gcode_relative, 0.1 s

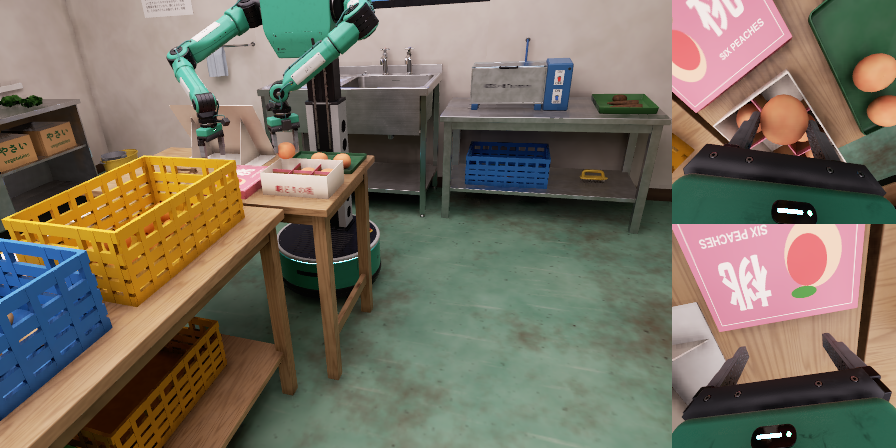R 632 -182 910, 0 -1 -100, 100 1 0, 110. L 582 112 941, 0 0 -100, -72 70 0, 68. Base. Camera 2125 919 1435, -84 -34 -43, -35 94 -7

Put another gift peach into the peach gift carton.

T1 G91 G1 X0.0 Y0.0 Z0.0 A0.0 B0.0 C0.0 S110.0
T2 G91 G1 X0.6 Y-2.3 Z-7.5 A0.0 B0.0 C0.0 S64.1
